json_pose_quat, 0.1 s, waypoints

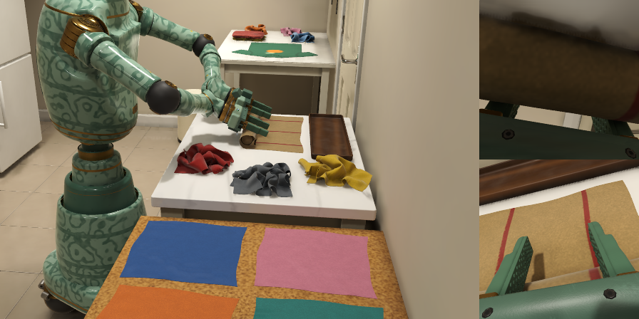R 613 -94 867, 93 0 -38, -1 -100 -1, 60. L 616 88 867, 93 0 -36, 0 100 1, 59. Base. Camera 663 -1793 1461, -7 92 -38, 100 8 2
{"right": {"position": [0.613, -0.094, 0.867], "rotation": [0.000, -0.829, 0.005, -0.559], "gripper": 0.060}, "left": {"position": [0.616, 0.088, 0.867], "rotation": [0.564, 0.002, 0.826, 0.004], "gripper": 0.059}, "base": [0.000, 0.000, 0.000]}

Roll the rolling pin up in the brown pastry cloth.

{"right": {"position": [0.616, -0.094, 0.865], "rotation": [0.002, -0.830, 0.007, -0.558], "gripper": 0.061}, "left": {"position": [0.618, 0.089, 0.865], "rotation": [0.561, 0.003, 0.828, 0.004]}}
